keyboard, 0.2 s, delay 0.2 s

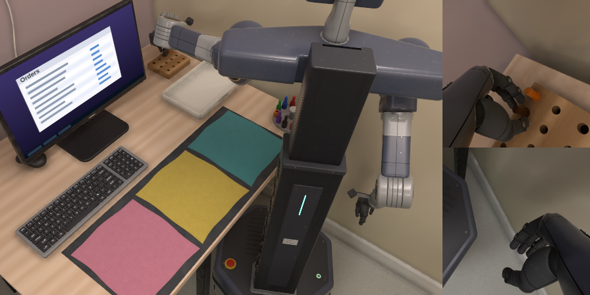R 588 1340 855, -4 95 -29, 12 30 95, 30, tips 15 24 125, 21 69 125, 4 69 125, -12 70 122, -28 72 109. L -204 1068 1511, 1 100 0, 47 0 -89, 19, tips 15 -29 125, 24 -64 125, 6 -64 126, -10 -40 66, -22 -39 59. Base. Camera 1843, 3 74 67, 100 -4 0

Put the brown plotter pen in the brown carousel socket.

R> x1 L> x12 thumb 0 -7 0 index 0 4 1 middle 0 6 0
